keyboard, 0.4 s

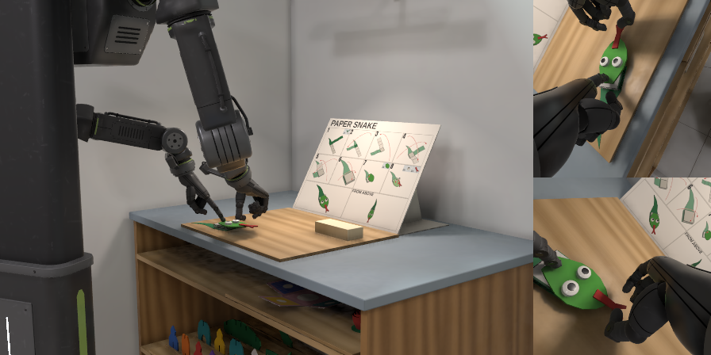R -47 343 1591, -3 100 -1, 67 3 74, 15, tips 14 20 90, 14 59 92, 6 36 62, -8 34 56, -18 33 50. L -200 344 1642, -31 95 -6, -94 -32 -15, 0, tips 22 -70 73, 22 -121 80, 4 -34 53, -8 -32 49, -20 -31 45. Base. Camera 381, 0 15 99, 100 1 0

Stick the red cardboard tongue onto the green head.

R> d16 r33 s26 L> a18 r17 s27 i1 q9 l4
